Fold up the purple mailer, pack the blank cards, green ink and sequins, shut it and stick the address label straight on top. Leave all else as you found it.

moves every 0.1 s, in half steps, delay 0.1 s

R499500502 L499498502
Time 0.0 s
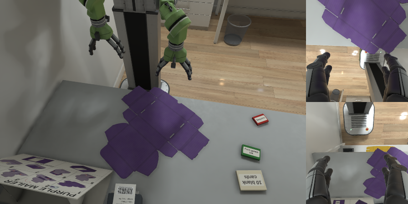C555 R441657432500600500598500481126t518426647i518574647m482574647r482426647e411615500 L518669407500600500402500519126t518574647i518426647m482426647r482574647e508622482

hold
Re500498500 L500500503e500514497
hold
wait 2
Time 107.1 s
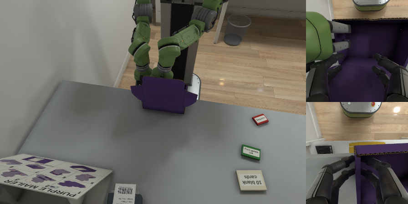C555 R486703410508599491598491481004t519489644i518509643m482509644r482490644e483647493 L502686394484599495597514480070t518545646i518459647m482455646r482545647e555636460

R498496469500502500500i500481490 L567498517508502479500t500499500i500497500m500499500r500501500
R496496465 L534500508504500488500
R497498473 L509500504502500494500
R498496489
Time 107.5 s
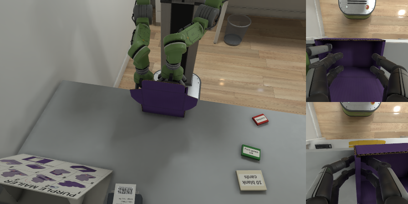C555 R485703404507599492598491481004t519489644i518509643m482509644r482490644e483645487 L515685397499600500598501480070t518544646i518457647m482457646r482543647e557635462

hold
hold
hold
hold
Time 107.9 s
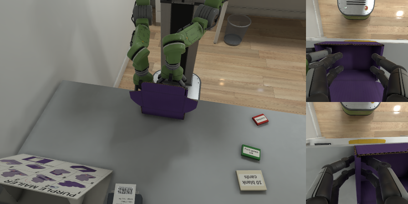C555 R485702403507599491598491481004t519489644i518509643m482509644r482490644e483645486 L515685398500600500598500480070t518543646i518457647m482457646r482543647e557635462

B500500499
B503506494
B509516485
B517526475
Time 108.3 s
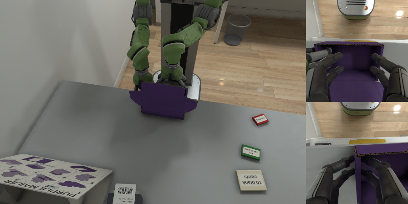C555 R484702403507599491598491480004t519489644i518509643m482509644r482490644e483645485 L515685398500600500598500479070t518543646i518457647m482457646r482543647e557635461

B523535466
B528544459
B532549454
B534551451
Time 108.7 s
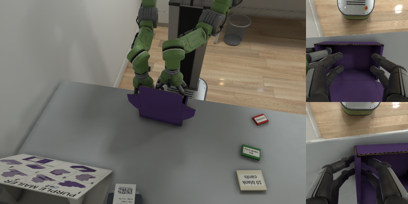C555 R485703394506599491595491469004t519489644i518509643m482509644r482490644e495645475 L515685386500600500595500468070t518543646i518457647m482457646r482543647e565635441

B534551450
B532549451
B529545456
B525539462
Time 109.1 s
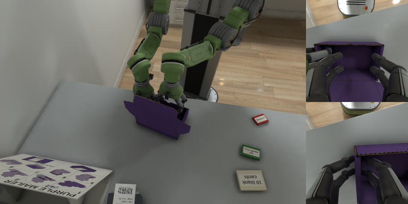C555 R484703385505599490590491456004t519489644i518509643m482509644r482490644e503645466 L512685372500600500589500455070t518543646i518457647m482457646r482543647e568635424

B520531470
Rt500513494m500477487 B514522480
B506510490
hold
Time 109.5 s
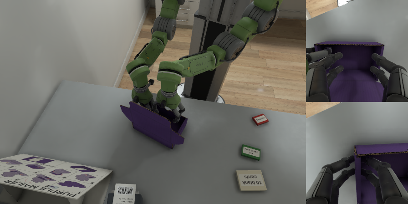C555 R483703378504599490585491448004t519489644i518509643m482509644r482490644e509645457 L510685362500600501585500447070t518543646i518457647m482457646r482543647e570635409

hold
hold
hold
hold
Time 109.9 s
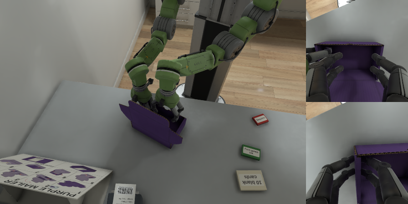C555 R482702380504599489585491448004t519489644i518509643m482509644r482490644e509645457 L509684365500600500584500447070t518543646i518457647m482457646r482543647e570635409

hold
hold
hold
hold
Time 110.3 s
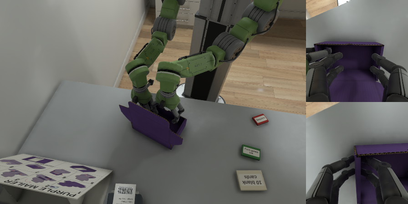C555 R482703379504599490585491448004t519489644i518509643m482509644r482490644e509645457 L509685363500600500585500447070t518543646i518457647m482457646r482543647e570635409

L494542501
L489586495500498500500
L483596483
R500500497 L477582473
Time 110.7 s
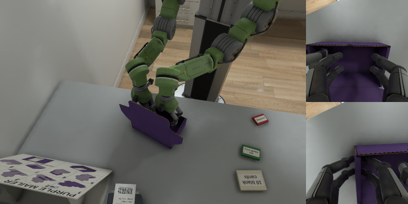C555 R482702379504599489585491448004t519489644i518509643m482509644r482490644e509645457 L508694363501600501585500447070t518543646i518457647m482457646r482543647e569637408

L486560482
Rt500510496i500485493m500482491r500516493 L496538495
R502496501t500503499i500495498m500493498r500506498 L502518501
Rt500499500i500501500m500501500r500500499
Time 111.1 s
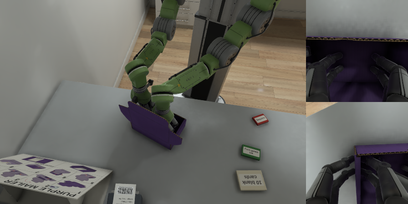C555 R482703379504599489585491448005t519489644i518509644m482509644r482489644e509645457 L504707359500600500585500447070t518543646i518457646m482457646r482544646e566638405

Rr500499500
R500492497t500501499i500499499m500499499r500502499
R500476497t500501499i500499499m500499499r500501499 Lm500499501
R502460497502500501500t500499500i500501500m500502500r500499500
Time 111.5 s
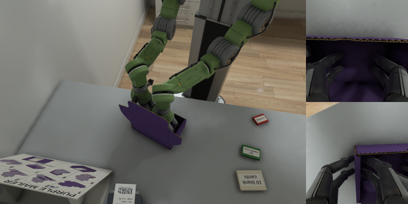C555 R482702379504599489585491448008t519487645i518511644m482511644r482487645e509645457 L504707359500600500585500447070t518543646i518457646m482457646r482544646e566638405

R504454498t500490501i500511501m500512501r500491501 Lm500498501r500499501
R503452500502500501500t500493501i500507501m500508501r500494501
R496456502t500490501i500511502m500510502r500490501
R485462507502500504500t500496501i500506502m500505501r500495501
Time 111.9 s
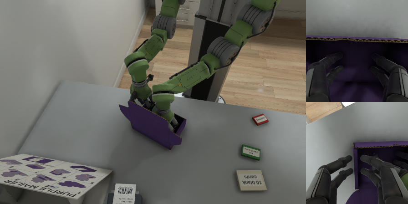C555 R482693378503599490585492448022t519480645i518518645m482519645r482481645e509642455 L504707359499600500585500447070t518543646i518457646m482457647r482543646e566639405

R472470512t500491501i500510501m500509501r500491501
R464480516502500504500t500496501i500505501m500505501r500496501
R460486518502500504500t500492500i500509500m500509500r500492500
R460486518502500504500t500497500i500503500m500504500r500497500 Li500499501m500498500
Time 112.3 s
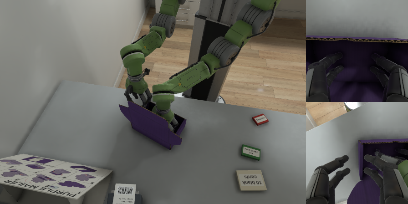C555 R477686380500600490585495447039t519472646i518527646m482527646r482473647e507640455 L504707359499600500585500447070t518543646i518457646m482457647r482543646e566639405

R460486518502500504500t500493500i500507500m500508500r500492500
R460486518502500504500t500497500i500503500m500503500r500497500
R458486514502500504500t500493500i500508500m500507500r500492500
R456486510502500504500t500498500i500503500m500503500r500497500 Lm500498500
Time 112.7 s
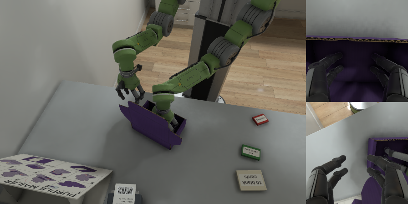C555 R468683384498600491585497448052t519465647i518533647m482534647r482467647e505638456 L504707359499600500585500447070t518543646i518457647m482457647r482543646e566639405

R455490504499500504500t500493500i500508500m500507500r500492500
R454492499t500497500i500503500m500503500r500497500 Lr500499501
R454492491499500502500t500493500i500508500m500508500r500492500
R455492487498500503500t500498500i500503500m500503500r500497500 Lm500500501
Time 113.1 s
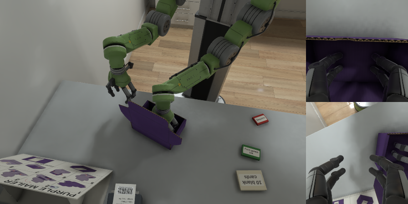C555 R457681385495600491585499448064t519459647i518540647m482539647r482460647e500636454 L504707359500600500585500447070t518543646i518457647m482455647r482543646e566639405

R455494484t500493500i500507500m500507500r500493500 Lm500501500
R455496480497500500500t500497500i500503500m500503500r500497500
R452498460496500499500t500493500i500507500m500508500r500493500 Lm500501500r500499501
R448498442494500498500t500498500i500503500m500503500r500497500 Li500498500m500502500
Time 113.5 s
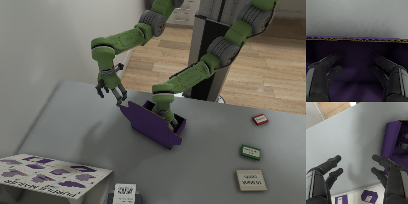C555 R447680382495599490585499448076t519453647i518545647m482545647r482455647e494633449 L504707359500600500585500447070t518543646i518457647m482456647r482544647e566639405

R448498432495500496500t500493500i500507500m500507500r500493500 Lm500501500
R454498437495500496500t500489500i500511500m500511500r500489500
R472498460t500485500i500515500m500515500r500485500
R492498487497500500500
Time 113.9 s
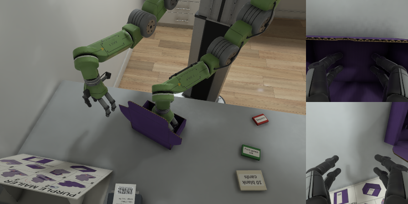C555 R436680368498599488585495448092t519445647i518553647m482553647r482447647e484624437 L504707359500600500585500447070t518543646i518457646m482456647r482544647e566639405

hold
Lm500501500
hold
Li500497501
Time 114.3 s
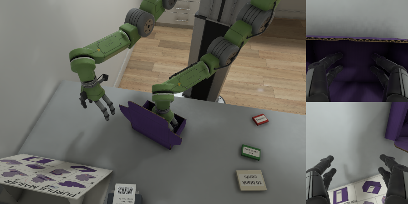C555 R435680367498599487585495448113t519435647i518564647m482564647r482436647e483623436 L504707359500600500585500447070t518543646i518457646m482456647r482544647e566639405

R502500497t500501500
R501500496
Lm500502500
R501500498 Lm500501500
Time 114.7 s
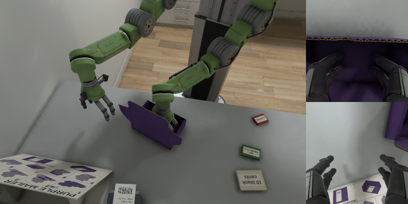C555 R435680366498599487585495448113t519436647i518564647m482564647r482436647e483622436 L504707359500600500585500447070t518543646i518457647m482456647r482543647e566639405

hold
Lm500499500
R514500498
R538500488
R552500493503502500500
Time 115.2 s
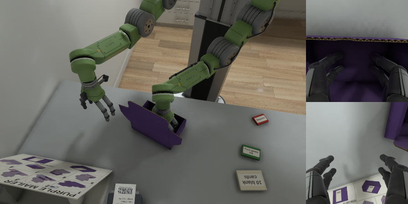C555 R437680365498599487585495448112t519436647i518564647m482564647r482436647e485623436 L504707359500600500585500447070t518543646i518457647m482457647r482543647e566639405

R550500517 Lr500499500
R544500535501500498500
R543502544502500497500
R544502542
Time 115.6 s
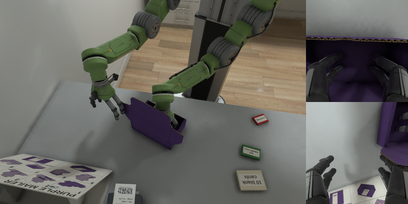C555 R446680368498599487585495447112t519436647i518564647m482564647r482436647e490628440 L504707359500600500585500447071t518543646i518457647m482457647r482543646e566639405

R551500532500500500500
R555502523499498502500i500502499
R555508516496498502500i500503499
R551514505493500502500i500504499 Li500497500r500499501
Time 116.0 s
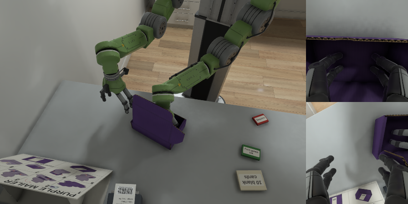C555 R457680376498599487585495447110t519436647i518562647m482564647r482436647e497635448 L504707359500600500585500447070t518543646i518457647m482457647r482544646e566639405

R546516491492500504500i500505499
R541514478494498505500i500502499
R534510468494498505500m500507498
R520506463494500505500i500499500m500508498
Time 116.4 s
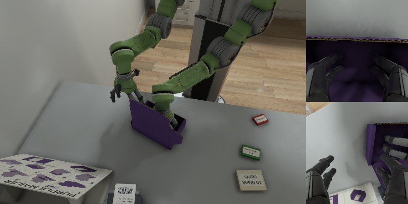C555 R466683375495598481585495447114t519436647i518566646m482559648r482436647e504640453 L504707359500600500585500447070t518543646i518457646m482457646r482544647e566639405

R508504461494500505500m500509498 Li500496501
R502502464495500504500m500508498
R494500471495500504500m500507498
R494498491497500500500 Lm500501500
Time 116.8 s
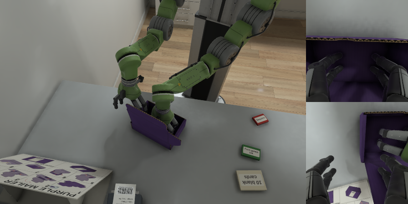C555 R469684367492597477585495447113t519436647i518565646m482564647r482436647e505640449 L504707359500600500585500447071t518543646i518456646m482456646r482543647e566638405

R503494527502500497500
R497490555509500494500e501494526 Le500504500
R473486567514500491500m500500499
R465484561517500490500t500502500i500498500m500497501 L507494510
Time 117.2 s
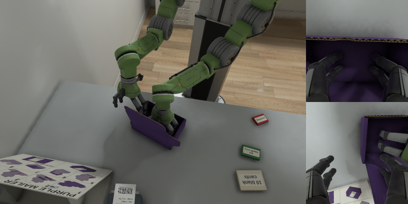C555 R468683371493598479585495448113t519436647i518565646m482570645r482436647e505639452 L504707359500600500585500448071t518543646i518456647m482457646r482543647e566639405

R483490547516500495500t500506501i500490502m500488503r500508501 L514456518i500498500
R507494535514502498500t500512502i500481503m500480505r500517503 L516414519i500501500
R523496529513502499500t500519502i500471502m500470503r500528502 L525398521i500502499r500501499
R537498517510500500500t500498499i500501499m500501499r500498499 L539410508500502500500t500503500i500499499m500497500r500504499
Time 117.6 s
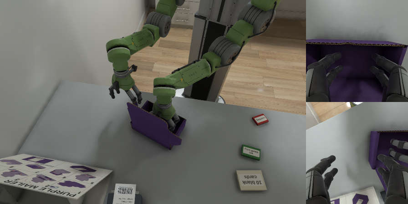C555 R464681381498599490585497447098t519442648i518556648m482559648r482443648e503637454 L506698362500600500585500447073t518543646i518454647m482457646r482543647e569639408

R556504499508500499500t500493498i500507498m500505497r500494497 L557438480498502499500i500499500
R566510481508500499500t500496498i500508498m500505497r500494497 L572464456497500500500t500505500i500496500m500495500r500505500
R567514470t500504499m500500498r500500498 L577482445t500505500i500496500m500495500r500505500
R569514464504500498500t500509500i500497500m500496500r500504500 L580488442499500502500
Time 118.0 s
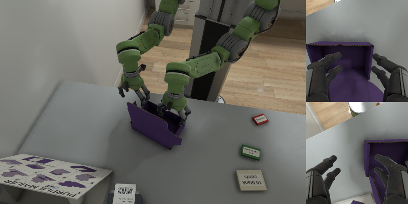C555 R475682382498600497585500447093t519443647i518552647m482553647r482448647e507636453 L517684358499600498585500447077t518546646i518453647m482454647r482546646e575637409

R570510465t500507500i500496500m500496500r500504500 L581490443497500500500t500505500i500494500m500494500r500506500
R571512468501500498500m500495500r500505500 L576490444494500501500t500503500i500496500m500496500r500504500
R568516468501500498500i500496500m500495500r500505500 L566490444494500501500t500507500i500493500m500493500r500507500
R555532469502500497500t500501500i500496500m500495500r500505500 L553490442494500501500t500502500i500498500m500498500r500502500
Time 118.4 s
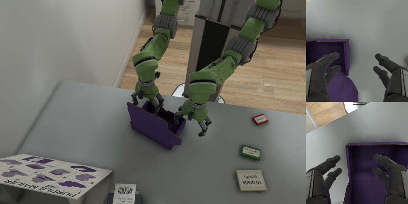C555 R492686373499600500585501447079t519452647i518548647m482548646r482453647e512637446 L536682344497600496585501447089t518553646i518447647m482447647r482553647e584638406

R533562472t500502500i500496500r500503500 L538492438493498502500t500506500i500493500m500493500r500506500
R512582474t500503500 L526494437493500502500t500502500i500498500m500498500r500502500
R494582471t500503500 L519494437493500502500t500507500i500493500m500493500r500507500
R487568473t500504500i500492499m500491500r500509500 L502492432495500504500t500507500i500493500m500493500r500507500
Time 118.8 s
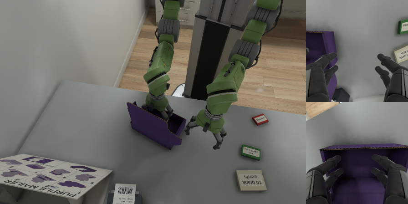C555 R499697367500600502585501447074t519454647i518544647m482544647r482456647e513639442 L544680331495600492585500447100t518558647i518442647m482442647r482558647e585637401

R491548489t500501500i500499500m500499500r500501500 L477494423498500506500i500494500m500494500
R497528500i500501500m500501500r500499500 L455496415501500506500
R498516506i500504500m500505500r500496500 L447498414501500506500
Rr500496500 L455498430501500506500
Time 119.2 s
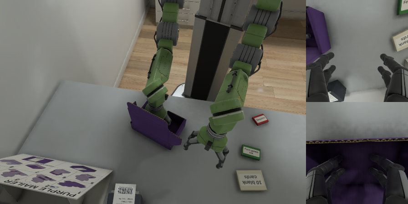C555 R497707363500600500585500447067t519457647i518540646m482539646r482460646e512639438 L540680314492599492584503447113t518565647i518436647m482436647r482564647e580631387

Ri500505501m500506501r500495501 L476500465
Ri500506501
Rm500506501r500494501 L498498503
Ri500507501m500506501r500494501
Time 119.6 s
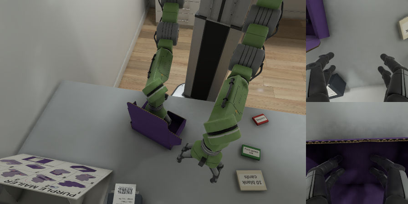C555 R497707363500600500585500447068t519457647i518540646m482541646r482460646e512639439 L534680305489599493584506447113t518565647i518436647m482436647r482564647e576623377

Rr500493501
Ri500507501r500493501
Rm500505500 L498500499
Ri500506500r500493501 L498500499
Ri500506500 Le498506499
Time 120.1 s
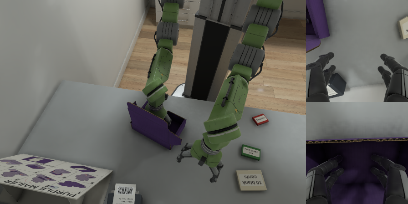C555 R497707363500600499585500447070t519457647i518543647m482544647r482458646e512639439 L534680305489599493584505447113t518565647i518436647m482436647r482564647e576623378

Re500502500 L499500502
hold
Ri500506501m500501501r500493501 L495498504
L480500520
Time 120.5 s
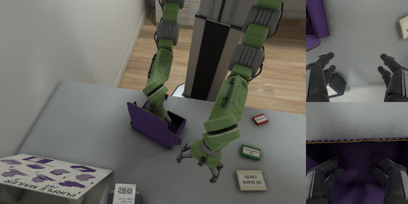C555 R497707363500600500585500447071t519457647i518543646m482546646r482458647e512639439 L534680304489599493584505447113t518565647i518436647m482436647r482564647e575624378

Rm500500501 L466498537
Rr500493500 L477500548
L501500553501498498500
Rm500499500 L516500556
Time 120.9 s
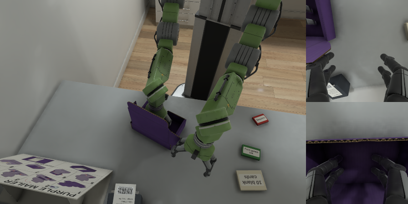C555 R497707363500600499585500447072t519457647i518544647m482545647r482457647e512639439 L529680311489599492584505447113t518565647i518436647m482436647r482564647e574626382

Rr500493500 L521500555
L513500557
Ri500504500m500499500 L503500560500502500500
Rm500498500 L493506560496502502500i500498499e514530545
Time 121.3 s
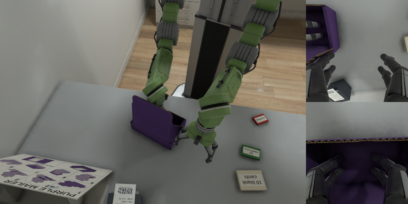C555 R497707363500600499585499447072t519457647i518544647m482545647r482455646e512639439 L533679324489599492585505448111t518565647i518437647m482436647r482564647e580634395

Rr500495501 L487512555495502504500i500497499e513532544
Rm500498500 L477514545495502504500i500496499e507524535
Rr500496501e500496500 L468512534494500505500i500496499e500518527
L457512521492500504500i500499500m500494498
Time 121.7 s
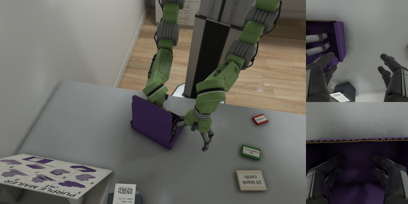C555 R497707363500600499585500447071t519457647i518544646m482543646r482454647e512639438 L530682335486598488585505447114t518565647i518435647m482441648r482564647e582640404

Rm500499500r500498501 L454508509492500504500m500493498
L457504498492500504500i500501500m500492498
Ri500504501r500499501 L463504490494500505500m500491498
L470502483495500504500m500492498
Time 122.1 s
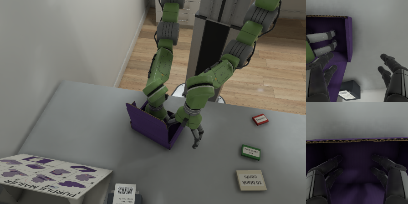C555 R497707363500600500585500447072t519457647i518544646m482544646r482454647e512639438 L522684336484597483585505447114t518565647i518435647m482439648r482564647e580641404

Rm500498500 L480500483m500493498
Ri500503501r500499500 L508494503500500500500m500495498
Rm500499500 L541492522507500498500
Rr500500501 L566488511513500492500m500498499
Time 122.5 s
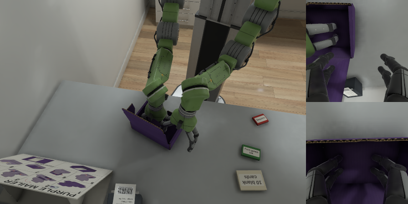C555 R497707363500600500585500447072t519457647i518544646m482543646r482455647e512639438 L519683334483597481584505447113t518565647i518435647m482433646r482564647e578640403

Ri500502501r500500501 L577484489518500489500m500501500
Rm500501500 L555488486514500491500
Rr500500501 Lm500503501
Lm500504501
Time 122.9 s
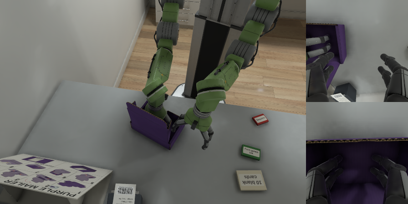C555 R497707363500600500585500447072t519457647i518544647m482543646r482455647e512639438 L532681335488599491585506447113t518565647i518435647m482432645r482564647e582638401

Ri500502501r500501500 L502500501m500503501
Ri500501501r500502500 Lm500502501
hold
hold
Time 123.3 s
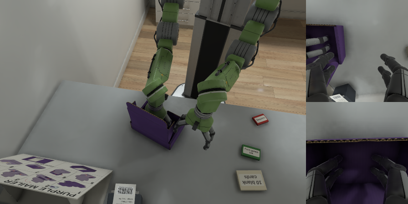C555 R497707363500600500585500447072t519457647i518545647m482543646r482455646e512639438 L533681335489599492585505447113t518565647i518435647m482435646r482564647e582638401

Rr500502501
Rr500503501
Ri500500501
R501500513 L513504509502500497500
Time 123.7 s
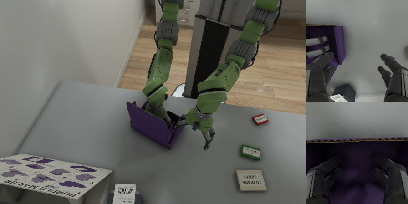C555 R497707363500600500585500447072t519457647i518545647m482543646r482455647e512639438 L533681334489599492585505447113t518565647i518435647m482436647r482564647e582638401

R502462524r500504500 L546512529508500489500
R503422530i500499500r500502500 L576518536511498485500t500503500i500497500m500497500r500503500
R505400534i500499499r500499500 L590520519511492485500
R500410537t500497500i500502499m500503500r500495500 L591518490508486489500
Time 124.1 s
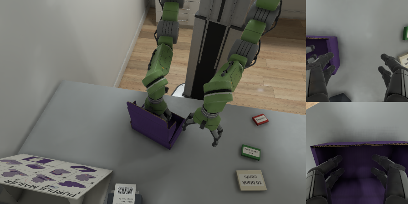C555 R498694368500600500585500447072t519456647i518544647m482543646r482458647e513639444 L547685339498600498586501449118t518567647i518433646m482433647r482567647e587639405

R484440538 L584516457505480494500
R469470539t500496500i500504500m500504500r500495500 L573514434502474497500t500503500i500497500m500497500r500503500
R460490540t500496500i500505500m500505500r500495500 L569514426501474498500
R458498541t500496500 L567510425498474499500
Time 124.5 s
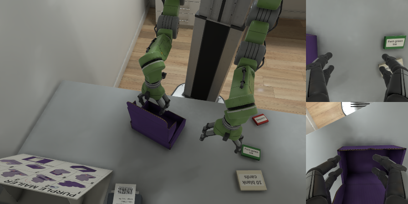C555 R494685375500600500585500447078t519453647i518547647m482547646r482453647e512637448 L562688329500600502593500463123t518570646i518431646m482431647r482569647e590638400

R461500543500502500500t500494500i500506500m500506500r500494500e493500512 L570508428496474499500r500501500e516496447
R464498546t500497500i500503500m500503500r500497500e493498530 L572508429497474500500t500503500i500497500m500497500r500503500
R467500548498500499500t500494500i500507500m500507500r500493500 L572508429498474499500t500504499i500495499m500495499r500505499
R467502548498500496500t500498500i500502500m500503500r500497500 L569508426497474498500
